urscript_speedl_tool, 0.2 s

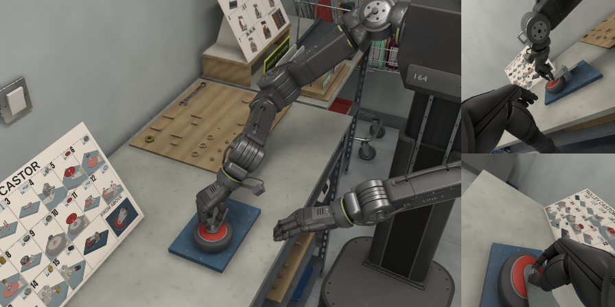R -46 868 846, 0 100 0, -90 0 -44, 2, tips 12 28 105, 15 49 106, 5 38 59, -8 34 52, -18 34 48. L 152 822 761, -29 96 3, 95 29 -11, 81, tips 13 10 103, 18 -89 104, 3 -90 105, -11 -90 102, -24 -88 86. Base. Camera 938, 0 61 79, 100 0 0

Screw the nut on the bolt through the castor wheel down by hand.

speedl(in_tool([0.000, 0.000, 0.000, 0.00, 0.00, 0.00]), a=5) # right
rq_move(229) # right
set_thumb([0.003, -0.027, 0.000]) # right
set_index([0.000, 0.020, 0.001]) # right
set_middle([0.000, 0.000, 0.000]) # right
set_ring([0.000, 0.000, 0.000]) # right
set_little([0.000, 0.000, 0.000]) # right
speedl(in_tool([0.000, 0.000, 0.000, 0.00, 0.00, 0.00]), a=5) # left
rq_move(0) # left
set_thumb([0.000, 0.000, 0.000]) # left
set_index([0.000, 0.000, 0.000]) # left
set_middle([0.000, 0.000, 0.000]) # left
set_ring([0.000, 0.000, 0.000]) # left
set_little([0.000, 0.000, 0.000]) # left
set_base([0.000, 0.000, 0.00])
